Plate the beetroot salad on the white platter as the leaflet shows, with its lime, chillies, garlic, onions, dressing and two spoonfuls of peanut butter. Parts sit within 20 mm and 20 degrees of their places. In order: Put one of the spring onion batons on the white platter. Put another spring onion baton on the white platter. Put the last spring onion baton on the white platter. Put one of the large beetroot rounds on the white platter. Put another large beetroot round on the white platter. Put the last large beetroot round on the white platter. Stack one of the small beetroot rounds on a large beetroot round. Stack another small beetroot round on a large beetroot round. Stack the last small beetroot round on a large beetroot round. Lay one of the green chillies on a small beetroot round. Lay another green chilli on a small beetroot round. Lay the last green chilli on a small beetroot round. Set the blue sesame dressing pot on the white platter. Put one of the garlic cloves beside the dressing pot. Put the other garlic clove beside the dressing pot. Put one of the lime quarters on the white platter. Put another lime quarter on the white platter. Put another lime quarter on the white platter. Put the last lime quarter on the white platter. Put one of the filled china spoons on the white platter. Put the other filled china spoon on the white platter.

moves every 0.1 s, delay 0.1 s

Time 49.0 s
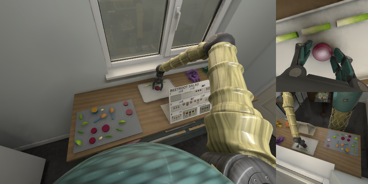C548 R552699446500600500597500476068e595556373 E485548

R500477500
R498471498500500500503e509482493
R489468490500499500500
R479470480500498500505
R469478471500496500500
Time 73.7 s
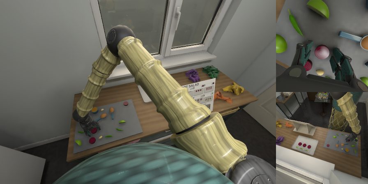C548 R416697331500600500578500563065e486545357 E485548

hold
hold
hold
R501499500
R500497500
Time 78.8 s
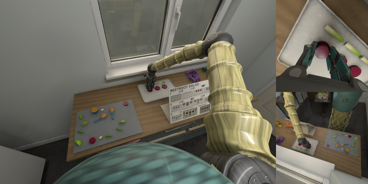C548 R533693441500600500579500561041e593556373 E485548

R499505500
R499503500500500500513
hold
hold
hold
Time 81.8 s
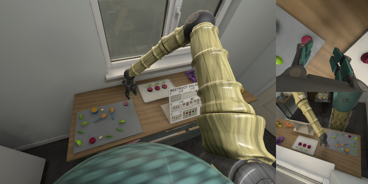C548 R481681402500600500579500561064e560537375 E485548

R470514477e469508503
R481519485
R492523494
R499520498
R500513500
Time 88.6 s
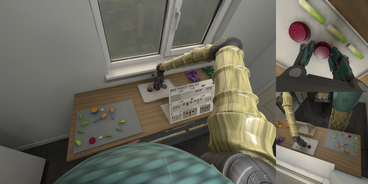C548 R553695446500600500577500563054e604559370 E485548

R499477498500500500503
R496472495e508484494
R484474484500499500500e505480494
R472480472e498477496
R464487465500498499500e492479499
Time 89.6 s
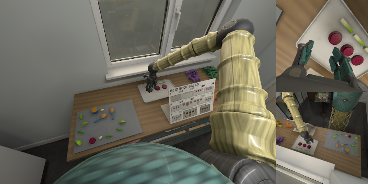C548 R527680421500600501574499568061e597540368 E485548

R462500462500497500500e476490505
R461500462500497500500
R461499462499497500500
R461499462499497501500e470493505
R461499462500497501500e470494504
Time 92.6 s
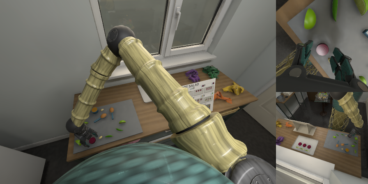C548 R418692313500600500551500586065e486546358 E485548

hold
hold
hold
hold
R501500501
hold
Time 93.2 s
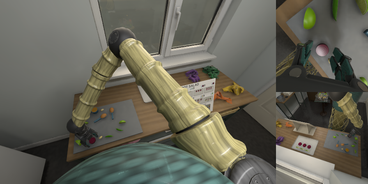C548 R418692313500600500551500586065e486547358 E485548

hold
hold
R501505500
R501510500
R501511500e500513503
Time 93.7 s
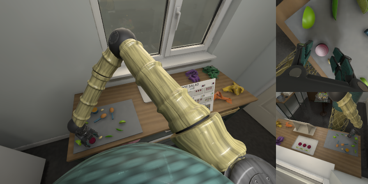C548 R418694313500600500551500586065e486547358 E485548

R500508500e504516506
R500505500e504511505
hold
R500500499
R500500499500500500474
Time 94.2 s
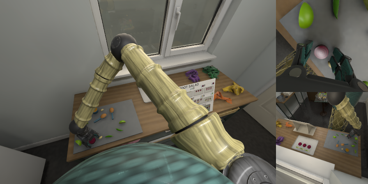C548 R418697313500600500551500586065e487553360 E485548

hold
hold
hold
hold
R500499500
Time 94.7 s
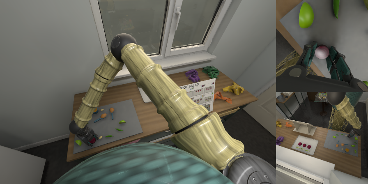C548 R418697313500600500551500586041e487553360 E485548

R500497500
R500492500
R500487499
R500484499
R500483500e507488501
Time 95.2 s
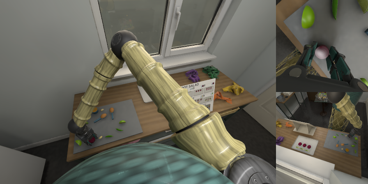C548 R418693313500600500551500586041e488550360 E485548

R500486500e507492502
R500490500
hold
hold
R500500500
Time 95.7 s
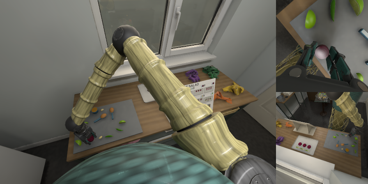C548 R418687313500600500551500586041e490545360 E485548

hold
R500499500
R502494502
R506489505
R515486513
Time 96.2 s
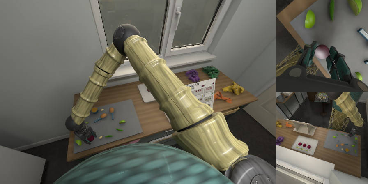C548 R419686314500600500551500586041e491545360 E485548

R523487521e529487511
R531490528e538488515
R537493532e542488515
R539495534e543490514
R539497535e544492513
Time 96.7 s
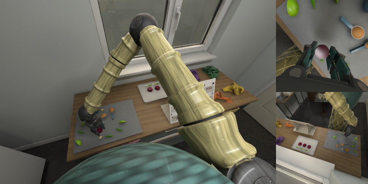C548 R435680328499600500551500586041e507538366 E485548

R539500534500499499500e542494511
R539500535e542495509
R539500535e544495508
R539499535500500500500e544495506
R539499535e545497505
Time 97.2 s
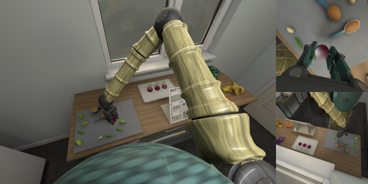C548 R456680347500600500550500586041e532534372 E485548

R540500535e544497503
R539500535e541497501
R538500535e541498500
R538499535e542500499
R539500534e541501498
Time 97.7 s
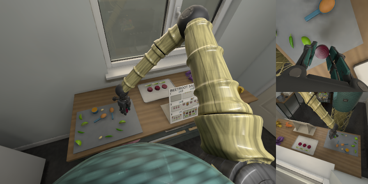C548 R480680369500600500550500587041e561533374 E485548

R539500534e540502497
R538500535e539503496
R538500535e537502494
R539500535e536503493
R539499535e535505493
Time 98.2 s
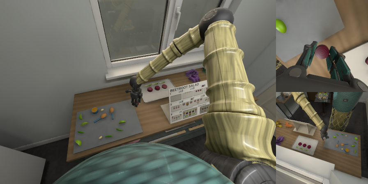C548 R502680388500600500550500587041e583535371 E485548

R539499535e533506493
R538500535500499500500e531508493
R538500535e530507492
R538500535e528508492
R539500535e526508492
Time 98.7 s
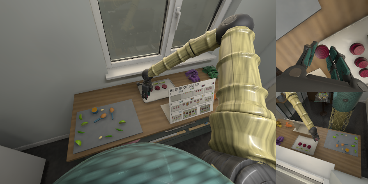C548 R523680408500600499549501587041e600539367 E485548

R539500535e524511493
R538500535e522510493
R538500535e518510494
R539499536e517510494
R538499535e515511495
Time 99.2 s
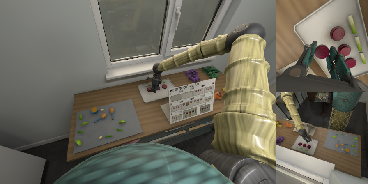C548 R543680425500600499550501587041e610544364 E485548

R538500535e512513497
R538503535e510515498
R538504535501499500500
R536507533
R531511529
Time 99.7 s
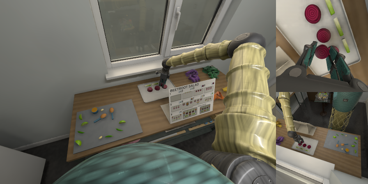C548 R566682446499600499549501587041e617554363 E485548

R522517520
R512520511e498519504
R504519505
R500517501
R498513499
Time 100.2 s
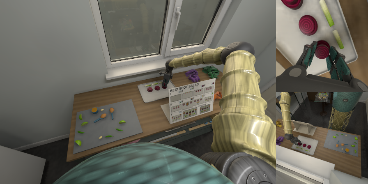C548 R573691453500600499549501587041e615562365 E485548

R499509499
R499506499
R499503499500500500513
R499501500
hold
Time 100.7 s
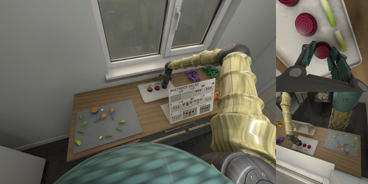C548 R573696453500600500549500587053e614565366 E485548

hold
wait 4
R499499499
R499498498
hold
hold
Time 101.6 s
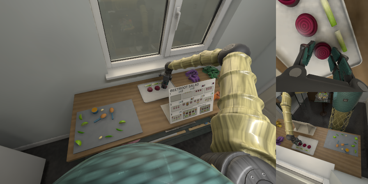C548 R573695452500600500549500587054e614565366 E485548

R499500500
R499499500
R499493500
R500486499500500500496
R499478498
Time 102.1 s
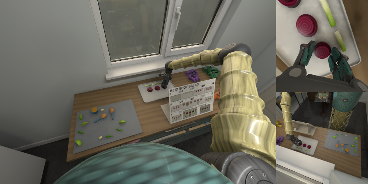C548 R573693453500600500549500587054e614564365 E485548

R496474495500500500494
R485474485e508479492
R474479472500499500497e507480493
R468486464e503479494
R464491461500498499496e499480496
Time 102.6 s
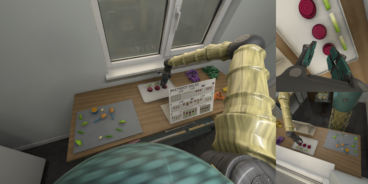C548 R565681444500600500548500588045e617554362 E485548

R463495461e495483499
R463498460499498500496e493487501
R463500460499498501500
R463500459499498500497
R463499460499498500500e484488505
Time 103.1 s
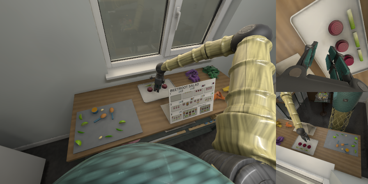C548 R543680420500600501545499590034e612543362 E485548

R463499461499498500500e485491505
R464499461500498500500e482491506
R464500460500498500500e479490507
R464500460499498500500e476492508
R463500461499498501500e475492508
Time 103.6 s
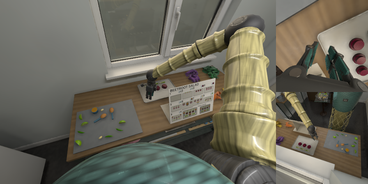C548 R525680401501600501542499591034e604538365 E485548

R463499460499498501500e473493508
R464499460499497500500e470494508
R464500460e469494508
R463500460500498500500e466497509
R464500461500498500500e465497508
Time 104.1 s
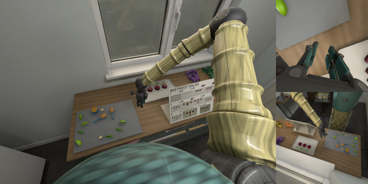C548 R505680379500600500538500593034e588534369 E485548

R464500461500498500500e463497507
R464500461499498500500e462500507
R463499461499498500500e462501507
R464500461500498500500e459502505
R464501460500497501500e456504503
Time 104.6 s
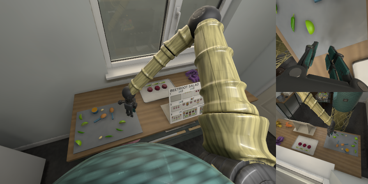C548 R485680358501600500534500594034e567533373 E485548

R464503462e457506503
R464504462500498501500e455509502
R468509464499498500500e457513502
R472513470e461517501
R481518481e472519502
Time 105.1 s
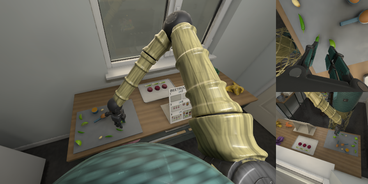C548 R467683337501600500531500595034e542537375 E485548

R491522490e483521503
R498519497e492518503
R500514499e495511502
R500507500e498506501
Re501503501
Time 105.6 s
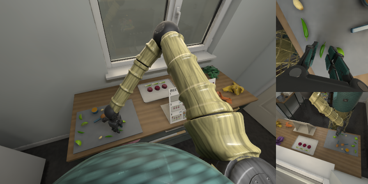C548 R463692333500600500531500595034e532546375 E485548

hold
hold
hold
hold
R500503500
R500507500
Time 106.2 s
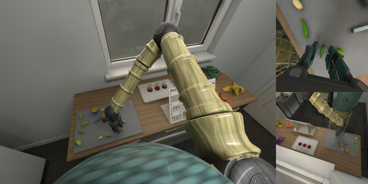C548 R463693333500600500531500595034e533547376 E485548

R500510500
R500510500
R500508500
R500506500
R500504500
